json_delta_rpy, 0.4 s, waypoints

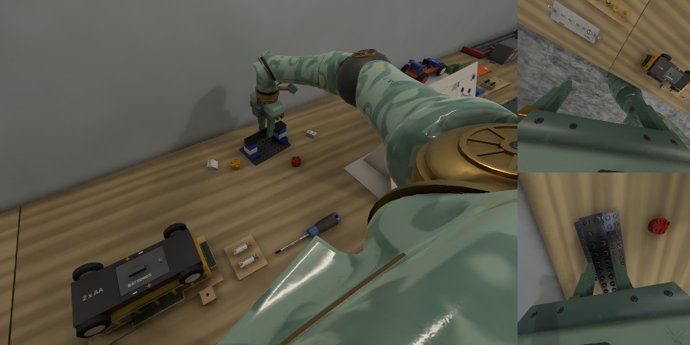R 530 -509 81, 1 0 -100, -99 13 -1, 31. L 369 377 427, 0 0 -100, 0 -100 0, 110. Base. Head -45 50. Camera 106 -52 603, 46 -46 -76, -71 -71 0

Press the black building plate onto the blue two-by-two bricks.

{"right": {"position": {"x": 0.0, "y": 0.0, "z": 4.0}, "rotation": {"roll": 0.1, "pitch": 0.8, "yaw": 0.1}, "grip": 0.00}, "left": {"position": {"x": 2.2, "y": -2.4, "z": -0.2}, "rotation": {"roll": 0.2, "pitch": 0.1, "yaw": 0.1}}, "base": {"forward": 0.1, "left": 0.3, "turn_left": 0.0}}
